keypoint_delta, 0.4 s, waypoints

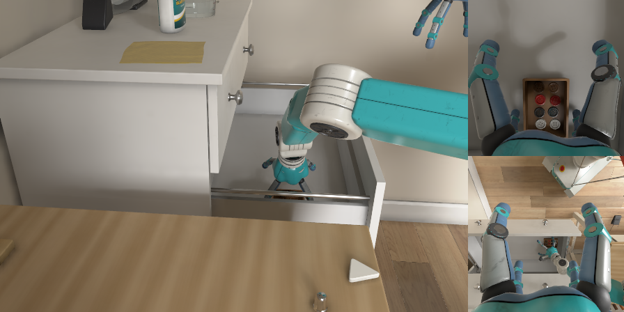R 437 234 951, 0 100 0, -77 0 -63, 126, tips 0 -73 123, 72 0 123, 0 72 123, -72 0 123. L 133 612 984, 4 89 45, 76 -32 56, 126, tips 0 84 116, 84 0 116, 0 -81 118, -82 0 117. Camera 1212, 0 47 88, 100 0 0

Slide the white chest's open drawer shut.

R504500503 L500494500t500500500i500500500m500497499r498500499
